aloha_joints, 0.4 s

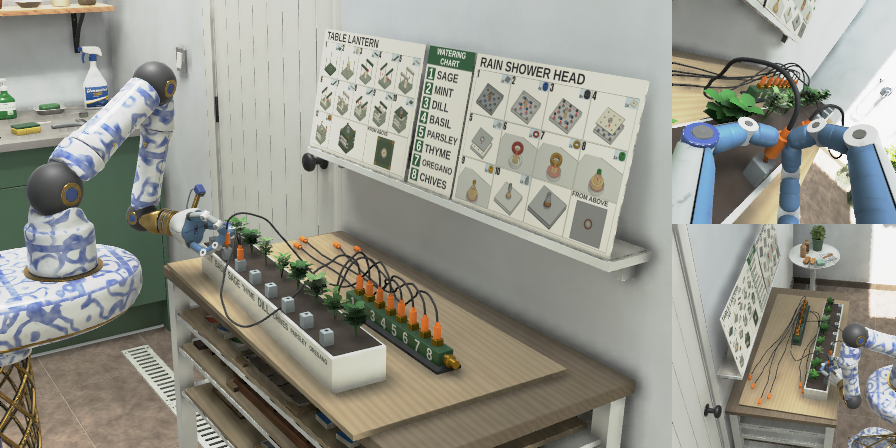R joints -20 52 15 135 93 -100 95, 410 -57 989, 46 -89 -3, -89 -46 4, 7, tips 0 -14 132, 9 6 132, -2 9 131. Torso joints 576. Base. Camera -369 -1752 1623, 50 81 -31, 85 -53 0
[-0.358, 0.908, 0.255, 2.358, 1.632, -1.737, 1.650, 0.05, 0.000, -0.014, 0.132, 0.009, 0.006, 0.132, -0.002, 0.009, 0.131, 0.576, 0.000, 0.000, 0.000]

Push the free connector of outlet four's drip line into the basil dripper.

[-0.361, 0.939, 0.248, 2.348, 1.627, -1.734, 1.671, 0.00, 0.000, 0.000, 0.123, -0.007, -0.004, 0.118, 0.008, -0.005, 0.119, 0.576, 0.000, 0.000, 0.000]
